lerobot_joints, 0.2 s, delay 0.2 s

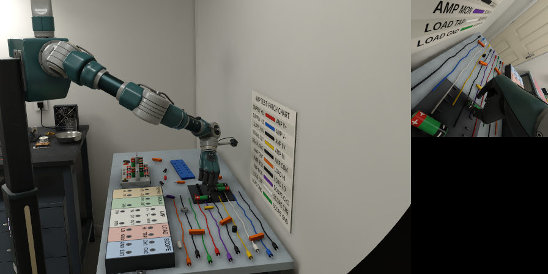R joints 49 51 -73 65 52 -97 132, 456 -454 48, -15 9 -98, -47 -88 -1, 11, tips 15 29 125, 16 65 126, 6 43 74, -10 40 66, -22 39 59. Torso joints 891. Base. Camera -447 -1554 627, 61 75 -26, 78 -63 -1
{"j1.pos": 48.5, "j2.pos": 51.3, "j3.pos": -72.8, "j4.pos": 65.4, "j5.pos": 52.2, "j6.pos": -97.1, "j7.pos": 132.1, "grip.pos": 11, "thumb_x.pos": 14.7, "thumb_y.pos": 28.5, "thumb_z.pos": 124.7, "index_x.pos": 15.6, "index_y.pos": 65.5, "index_z.pos": 125.5, "middle_x.pos": 6.1, "middle_y.pos": 43.2, "middle_z.pos": 73.9, "ring_x.pos": -9.6, "ring_y.pos": 39.9, "ring_z.pos": 65.5, "little_x.pos": -21.6, "little_y.pos": 39.0, "little_z.pos": 59.2, "t1.pos": 890.7, "forward.pos": 0.0, "left.pos": 0.0, "turn_left.pos": 0.0}

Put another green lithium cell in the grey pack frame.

{"j1.pos": 48.0, "j2.pos": 50.1, "j3.pos": -72.7, "j4.pos": 63.0, "j5.pos": 52.0, "j6.pos": -96.0, "j7.pos": 131.8, "grip.pos": 11, "thumb_x.pos": 14.9, "thumb_y.pos": 29.0, "thumb_z.pos": 124.7, "index_x.pos": 15.5, "index_y.pos": 65.7, "index_z.pos": 125.5, "middle_x.pos": 6.0, "middle_y.pos": 43.3, "middle_z.pos": 74.1, "ring_x.pos": -9.6, "ring_y.pos": 39.9, "ring_z.pos": 64.8, "little_x.pos": -21.2, "little_y.pos": 39.1, "little_z.pos": 58.3, "t1.pos": 890.8, "forward.pos": 0.0, "left.pos": 0.0, "turn_left.pos": 0.0}
